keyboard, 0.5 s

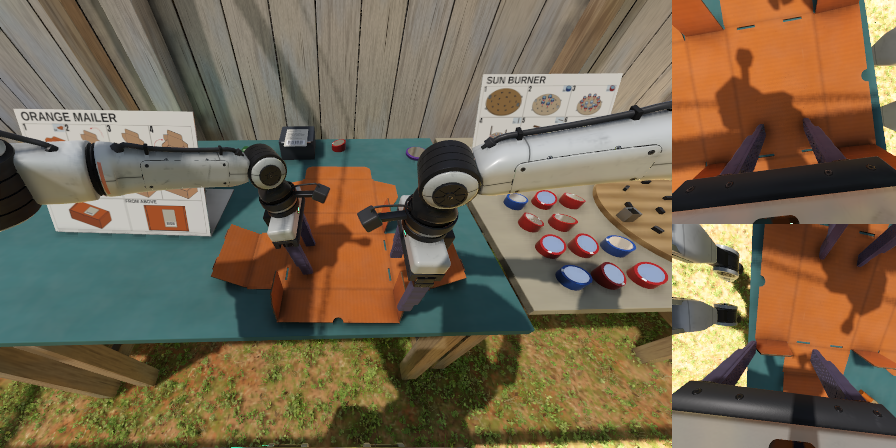R 127 431 248, 0 100 6, 1 -6 100, 101. L -67 492 344, 20 98 0, -1 0 -100, 70. Base. Head 0 48. Camera 509, 0 74 67, 100 0 0

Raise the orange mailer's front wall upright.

R> d1 r21 w62 x1
